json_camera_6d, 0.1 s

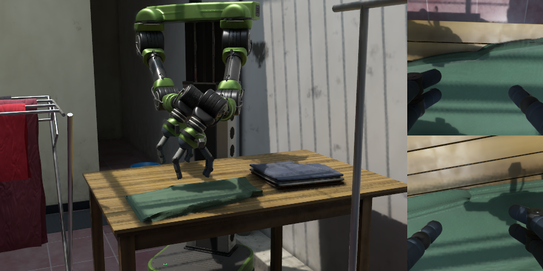R -104 85 1745, 1 98 19, 95 -7 29, 72, tips 0 -45 145, 12 44 147, -12 44 147. L -34 123 1536, 1 98 18, -95 7 -30, 72, tips 0 45 146, 12 -44 146, -12 -44 147. Base. Camera 1328, -1 -98 -18
{"right": {"position": [-0.104, 0.085, 1.745], "rotation": [-0.300, -0.177, 0.937, 0.954, -0.071, 0.292], "gripper": 0.072, "thumb": [0.000, -0.045, 0.145], "index": [0.012, 0.044, 0.147], "middle": [-0.012, 0.044, 0.147]}, "left": {"position": [-0.034, 0.123, 1.536], "rotation": [0.306, 0.169, -0.937, -0.952, 0.069, -0.299], "gripper": 0.072, "thumb": [0.000, 0.045, 0.146], "index": [0.012, -0.044, 0.146], "middle": [-0.012, -0.044, 0.147]}, "base": [0.000, 0.000, 0.000]}

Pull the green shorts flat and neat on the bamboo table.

{"right": {"position": [-0.103, 0.099, 1.748], "rotation": [-0.300, -0.177, 0.937, 0.954, -0.071, 0.292], "gripper": 0.073, "thumb": [0.000, -0.046, 0.145], "index": [0.012, 0.044, 0.147], "middle": [-0.012, 0.045, 0.147]}, "left": {"position": [-0.034, 0.137, 1.538], "rotation": [0.307, 0.169, -0.937, -0.952, 0.069, -0.299], "gripper": 0.073, "thumb": [0.000, 0.046, 0.146], "index": [0.012, -0.044, 0.146], "middle": [-0.012, -0.045, 0.147]}, "base": [0.000, 0.000, 0.000]}
